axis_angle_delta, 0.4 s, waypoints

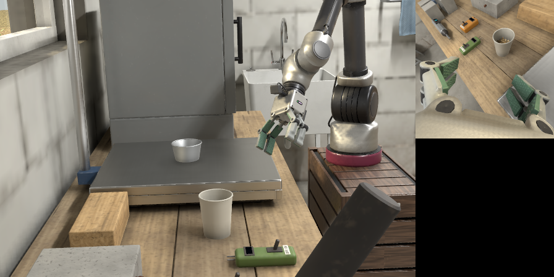R 565 332 136, 33 62 -71, 56 -74 -38, 104. Camera 744 1703 528, 0 -97 -26, -100 1 -4

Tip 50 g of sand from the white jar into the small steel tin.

position: 5.0 8.3 -6.2; rotation: -0.13 -0.75 -0.65 26.4
